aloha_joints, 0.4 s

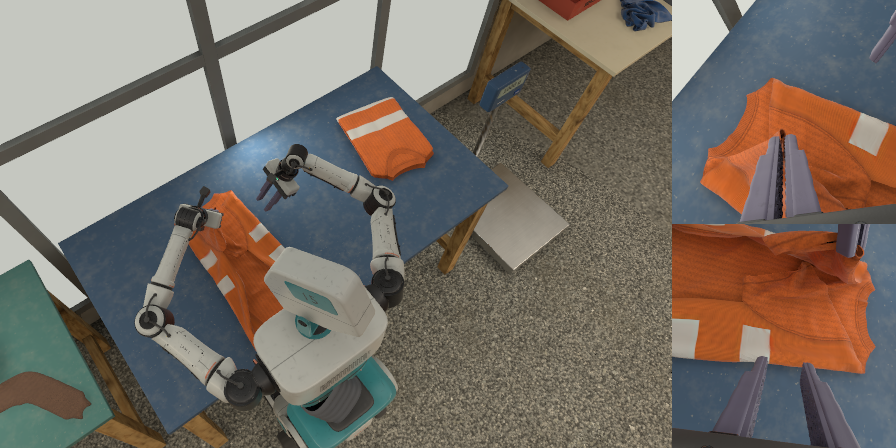R joints 81 38 -62 79 -88 86 -55, 587 -151 146, 18 44 -88, 98 2 21, 36. L joints 91 22 -77 76 -99 69 3, 641 16 165, 41 -39 -82, -76 -64 -7, 4. Torso joints 277. Base. Camera -298 249 1684, 38 -31 -87, -60 -80 3
[1.581, 0.386, -1.337, 1.321, -1.723, 1.205, 0.045, 0.03, 1.413, 0.666, -1.076, 1.378, -1.530, 1.496, -0.957, 0.28, 0.277, 0.000, 0.000, 0.000]

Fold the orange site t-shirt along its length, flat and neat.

[1.586, 0.408, -1.333, 1.346, -1.728, 1.207, 0.068, 0.05, 1.413, 0.666, -1.076, 1.378, -1.530, 1.496, -0.957, 0.28, 0.277, 0.000, 0.000, 0.000]
